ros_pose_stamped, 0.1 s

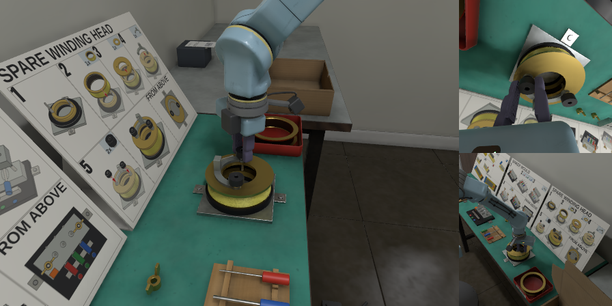R 415 -342 854, 0 1 -100, -64 77 1, 24. Camera 370 122 1171, 13 -82 -56, -99 -16 -1
pose: {position: {x: 0.4154, y: -0.3418, z: 0.8542}, orientation: {x: -0.342, y: 0.940, z: 0.003, w: 0.001}}
gripper: {position: 0.0239}

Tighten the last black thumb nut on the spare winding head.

pose: {position: {x: 0.4194, y: -0.3391, z: 0.8542}, orientation: {x: -0.101, y: 0.995, z: 0.002, w: -0.003}}
gripper: {position: 0.0000}
